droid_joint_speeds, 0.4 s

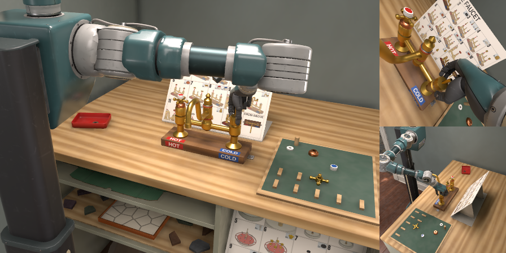R joints 68 90 -86 108 86 -36 -3, 464 -382 1002, -2 0 -100, 94 34 -2, 42, tips 15 18 124, 24 75 125, 6 75 125, -10 40 66, -22 39 60. Torso joints 806. Base. Camera -636 -498 1512, 87 22 -45, 25 -97 2

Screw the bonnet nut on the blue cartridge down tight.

[-0.02, -0.24, 0.13, -0.58, 1.28, -0.67, -2.24, 0.57, 0.000, 0.000, 0.000, 0.000, 0.000, 0.000, 0.000, 0.000, 0.000, 0.000, 0.000, 0.000, 0.000, 0.000, 0.000, 0.000, 0.000, 0.000, 0.000]
